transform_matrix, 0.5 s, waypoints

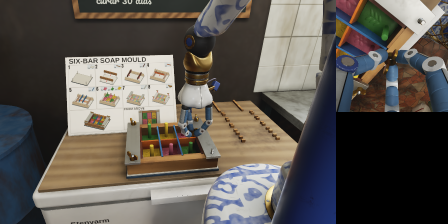R 343 163 995, 1 1 -100, -99 -13 -1, 12, tips 0 -15 147, 10 7 146, -13 7 146. Base. Camera -184 301 1336, 88 -11 -46, -12 -99 1
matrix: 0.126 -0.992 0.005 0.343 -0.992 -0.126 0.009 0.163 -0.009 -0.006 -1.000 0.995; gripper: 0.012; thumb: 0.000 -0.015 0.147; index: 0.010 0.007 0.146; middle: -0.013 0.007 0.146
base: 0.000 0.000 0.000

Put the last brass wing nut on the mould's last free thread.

matrix: 0.406 -0.914 -0.003 0.327 -0.914 -0.406 -0.005 0.119 0.003 0.005 -1.000 0.992; gripper: 0.000; thumb: 0.000 -0.010 0.145; index: 0.009 0.005 0.145; middle: -0.007 0.002 0.143
